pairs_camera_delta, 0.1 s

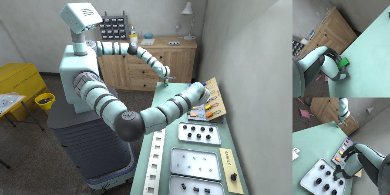R 210 65 748, 6 78 62, 20 -62 76, 16, tips 14 20 91, 14 60 92, 6 37 63. L 163 -105 1229, 6 78 62, -17 62 -76, 8, tips 15 -24 90, 16 -53 92, 5 -37 57. Base. Camera 688, -6 -78 -62

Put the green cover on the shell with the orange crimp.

R: thumb thumb_x=+0 thumb_y=+0 thumb_z=+0 index index_x=+0 index_y=+0 index_z=+0 middle middle_x=+0 middle_y=+0 middle_z=+0 | L: position x=-1 y=-14 z=-12 grip=-8 thumb thumb_x=+1 thumb_y=-10 thumb_z=-4 index index_x=+1 index_y=+11 index_z=-6 middle middle_x=+0 middle_y=+0 middle_z=-2 | base forward=+0 left=+0 turn_left=+0.0
